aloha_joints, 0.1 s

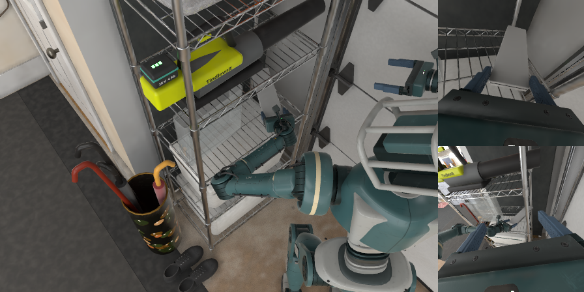R joints 154 43 -126 126 -48 8 1, 401 2 428, 43 84 -32, 89 -46 0, 110. L joints 14 54 -37 121 -8 -66 -104, 511 317 58, 86 23 -45, 28 -96 4, 82. Torso joints 374. Camera -470 395 1284, 54 9 -84, 12 -99 -3
[0.242, 0.945, -0.639, 2.111, -0.144, -1.150, -1.820, 0.75, 2.695, 0.759, -2.207, 2.193, -0.837, 0.145, 0.020, 1.00, 0.374]

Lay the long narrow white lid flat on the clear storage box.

[0.215, 1.033, -0.631, 2.104, -0.102, -0.946, -1.821, 0.66, 2.697, 0.759, -2.208, 2.193, -0.837, 0.145, 0.021, 1.00, 0.374]
